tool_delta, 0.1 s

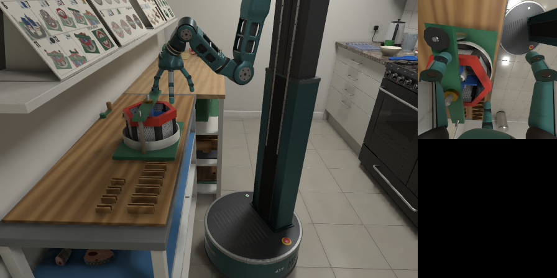R -138 336 1017, 0 100 0, 90 0 -44, 148, tips 0 -81 154, 73 42 152, -73 42 153. Base. Camera 527, 0 47 88, 100 0 0

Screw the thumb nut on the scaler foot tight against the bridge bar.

R497472499500499500500t500496498i500500500m501500500 B500500500
